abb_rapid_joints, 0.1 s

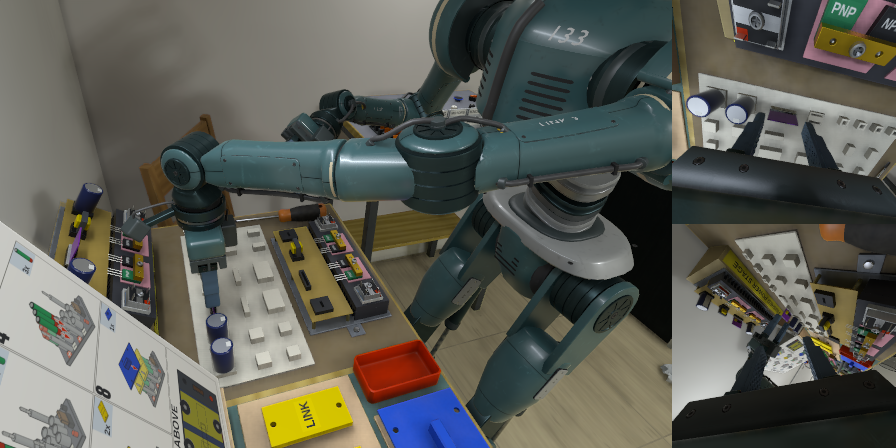R joints -17 39 2 130 -115 43 -76, 415 -190 133, 68 62 -39, -66 28 -69, 52. L joints 79 -9 -93 31 -94 80 -140, 584 -17 63, 0 0 -100, 0 -100 0, 52. Torso joints 428. Base. Camera 609 520 534, -32 -76 -56, -94 35 6
T_ROB_R: MoveAbsJ [-16.6,38.9,1.8,130.2,-115.2,43.3,-75.7], vmax, fine, tool0;
T_ROB_R: g_MoveTo 51.8;
T_ROB_L: MoveAbsJ [79.1,-9.1,-93.3,30.8,-94.2,80.1,-139.6], vmax, fine, tool0;
T_ROB_L: g_MoveTo 52.3;
Set_torso [427.9];
Set_base [0.0,0.0,0.0];

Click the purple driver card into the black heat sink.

T_ROB_R: MoveAbsJ [-21.8,33.8,4.2,131.1,-117.6,38.5,-73.4], vmax, fine, tool0;
Set_base [-0.2,-0.1,0.0];
